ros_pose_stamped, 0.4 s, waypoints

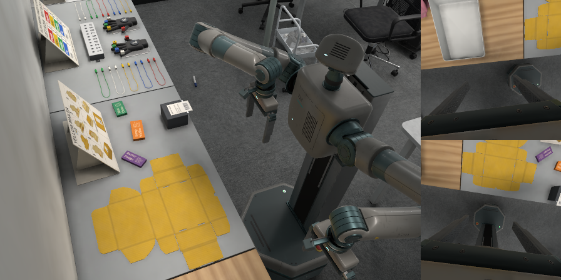R 361 25 416, 0 0 -100, 0 -100 0, 128. L 422 562 384, -1 0 -100, 4 -100 0, 128. Base. Camera 916 844 1427, -27 -60 -75, -93 37 4
right_pose: {position: {x: 0.3612, y: 0.0254, z: 0.4161}, orientation: {x: 1.000, y: 0.000, z: -0.001, w: 0.001}}
right_gripper: {position: 0.1280}
left_pose: {position: {x: 0.4219, y: 0.5618, z: 0.3836}, orientation: {x: 1.000, y: 0.020, z: -0.005, w: 0.002}}
left_gripper: {position: 0.1280}
base: {forward: 0.0000, left: 0.0000, turn_left: 0.000}

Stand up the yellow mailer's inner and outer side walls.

right_pose: {position: {x: 0.3611, y: 0.0251, z: 0.4160}, orientation: {x: 1.000, y: 0.000, z: -0.001, w: 0.001}}
left_pose: {position: {x: 0.3713, y: 0.6075, z: 0.2790}, orientation: {x: 0.995, y: 0.076, z: -0.054, w: 0.025}}
base: {forward: 0.0000, left: -0.0001, turn_left: 0.000}
